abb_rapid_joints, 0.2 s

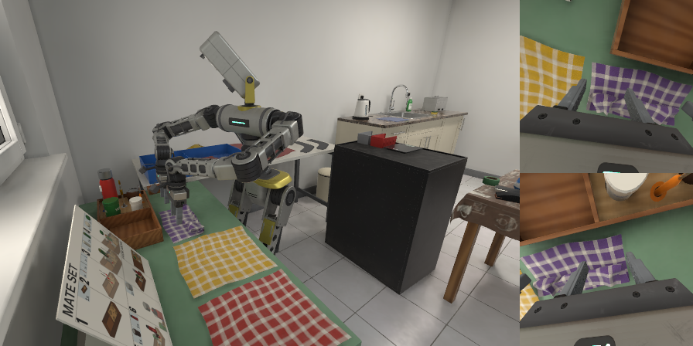R joints 56 60 -77 122 -118 85 82, 365 -235 90, 9 -4 -100, -34 -94 0, 69. L joints 73 7 -92 85 67 -81 60, 433 -47 90, 11 -4 -99, -34 -94 0, 69. Torso joints 424. Base. Camera 902 746 592, -73 -58 -35, -62 78 -1
T_ROB_R: MoveAbsJ [56.5,59.7,-76.6,121.9,-118.0,84.5,81.5], vmax, fine, tool0;
T_ROB_R: g_MoveTo 68.6;
T_ROB_L: MoveAbsJ [72.9,7.0,-91.9,84.7,67.4,-81.0,59.8], vmax, fine, tool0;
T_ROB_L: g_MoveTo 69.1;
Set_torso [423.7];
Set_base [0.0,0.0,0.0];

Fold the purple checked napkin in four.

T_ROB_R: MoveAbsJ [54.4,58.2,-78.0,119.5,-124.6,81.5,82.0], vmax, fine, tool0;
T_ROB_L: MoveAbsJ [71.0,4.9,-93.2,80.7,63.6,-77.3,59.3], vmax, fine, tool0;
Set_base [-0.1,0.0,0.0];
